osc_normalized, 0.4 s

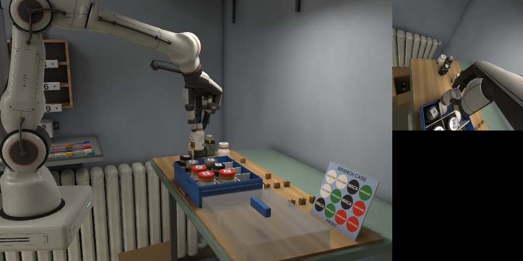R 537 250 200, -1 1 -100, 47 88 0, 28, tips 21 41 176, 34 90 178, 8 90 178, -14 60 79, -31 59 72. Base. Camera 492 -1003 446, 3 98 -21, 100 -3 -1

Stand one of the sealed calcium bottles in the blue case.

[0.119, -0.104, -0.005, 0.000, 0.000, 0.000, 0.81, 0.000, 0.000, 0.000, 0.000, 0.000, 0.000, 0.000, 0.000, 0.000, 0.000, 0.000, 0.000, 0.000, 0.000, 0.000, 0.000, 0.000, 0.000]
